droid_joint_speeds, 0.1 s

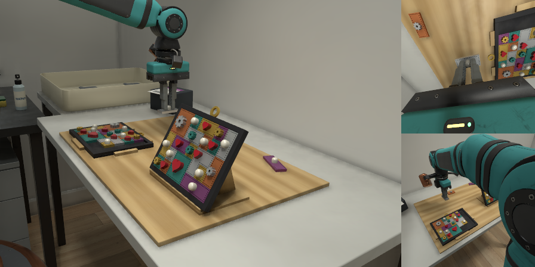R joints 19 1 107 0 71 -98, 623 -196 101, 1 0 -100, -98 20 -1, 13. Camera -31 -959 354, 68 66 -32, 70 -71 3

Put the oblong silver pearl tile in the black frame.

[0.18, -0.30, 0.31, 0.00, -0.01, -0.18, 1.00]
